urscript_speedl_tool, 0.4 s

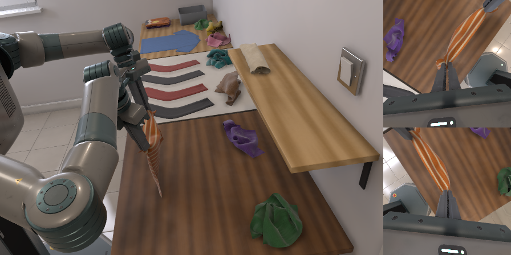R -201 538 720, 15 96 23, 82 1 -57, 2. L -219 537 917, 19 97 -18, -68 0 -74, 7. Base. Camera 1528, -6 56 82, 99 11 0

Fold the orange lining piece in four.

speedl(in_tool([0.026, 0.011, -0.053, 0.00, 0.00, 0.00]), a=5) # right
rq_move(246) # right
speedl(in_tool([0.025, -0.012, -0.049, -0.01, 0.04, 0.03]), a=5) # left
rq_move(243) # left
set_base([0.000, 0.000, 0.000])
